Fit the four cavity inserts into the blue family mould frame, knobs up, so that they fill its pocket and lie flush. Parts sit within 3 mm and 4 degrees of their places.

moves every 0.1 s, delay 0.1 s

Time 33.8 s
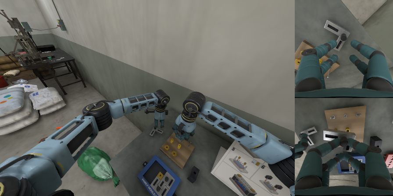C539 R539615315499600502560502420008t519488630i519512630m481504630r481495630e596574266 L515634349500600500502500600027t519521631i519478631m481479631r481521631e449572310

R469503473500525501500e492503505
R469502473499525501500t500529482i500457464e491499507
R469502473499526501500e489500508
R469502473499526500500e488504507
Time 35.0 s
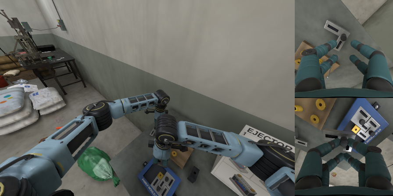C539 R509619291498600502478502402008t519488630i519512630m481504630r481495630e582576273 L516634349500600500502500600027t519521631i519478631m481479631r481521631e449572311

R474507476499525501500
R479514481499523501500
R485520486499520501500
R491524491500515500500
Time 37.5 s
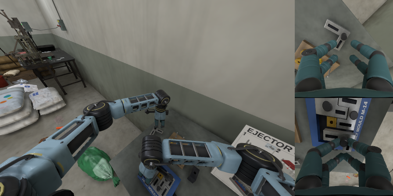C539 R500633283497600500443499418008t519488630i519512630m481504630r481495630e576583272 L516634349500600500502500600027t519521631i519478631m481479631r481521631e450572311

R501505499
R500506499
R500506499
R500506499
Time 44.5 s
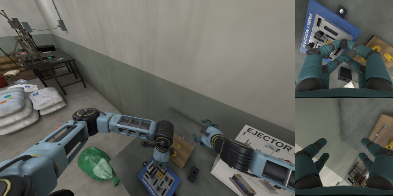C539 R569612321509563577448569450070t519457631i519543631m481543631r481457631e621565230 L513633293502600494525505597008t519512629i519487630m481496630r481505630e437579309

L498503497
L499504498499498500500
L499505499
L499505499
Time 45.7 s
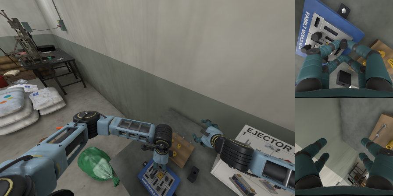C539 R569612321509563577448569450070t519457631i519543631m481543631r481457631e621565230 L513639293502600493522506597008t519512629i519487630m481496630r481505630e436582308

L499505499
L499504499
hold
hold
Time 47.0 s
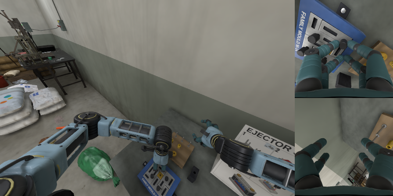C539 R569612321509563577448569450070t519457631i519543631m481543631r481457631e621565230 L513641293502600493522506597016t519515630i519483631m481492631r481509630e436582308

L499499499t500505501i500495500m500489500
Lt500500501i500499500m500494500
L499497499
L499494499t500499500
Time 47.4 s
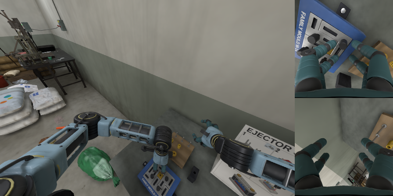C539 R569612321509563577448569450070t519457631i519543631m481543631r481457631e621565230 L513641293502600493522506597028t519522631i519478631m481479631r481520630e436582308

L498486499502500498500r500501501
L498475499504499496500
L498462499507499493500t500512500i500488500m500488500r500513500
L498451498509499489500t500522500i500479500m500478500r500522500
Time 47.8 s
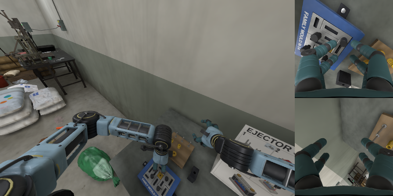C539 R569612321509563577448569450070t519457631i519543631m481543631r481457631e621565230 L513636293504600496522503598027t519522631i519478631m481478631r481522631e434580308

L498443498512500486500
L497439498514500484500
L497439498515499484500
L497443498514499485500m500498500
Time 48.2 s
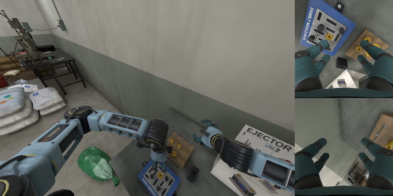C539 R569612321509563577448569450070t519457631i519543631m481543631r481457631e621565230 L513618293520598509521487597067t519542631i519459631m481458631r481542631e429573310

L498453498511499488500
L499466498508500491500
L499478499506500494500
hold
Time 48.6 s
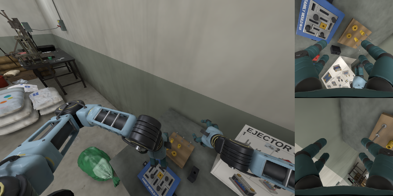C539 R569612321509563577448569450070t519457631i519543631m481543631r481457631e621565230 L513603293532592521517472595069t519543631i519458631m481457631r481543631e427569311

L499495499
hold
hold
hold
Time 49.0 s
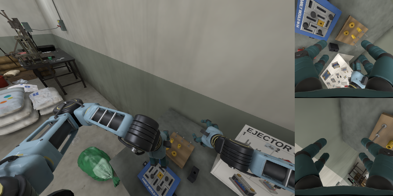C539 R569612321509563577448569450070t519457631i519543631m481543631r481457631e621565230 L513601293534591523516470594069t519543631i519458631m481457631r481543631e426568311

hold
hold
hold
hold
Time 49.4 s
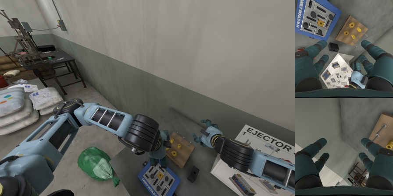C539 R569612321509563577448569450070t519457631i519543631m481543631r481457631e621565230 L513601293534591523516470594069t519543631i519458631m481457631r481543631e426568311

hold
hold
hold
hold
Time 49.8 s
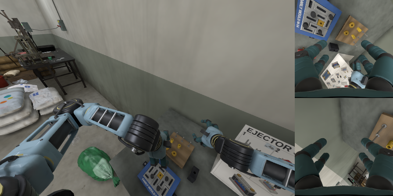C539 R569612321509563577448569450070t519457631i519543631m481543631r481457631e621565230 L513601293534591523516470594069t519543631i519458631m481457631r481543631e426568311

done
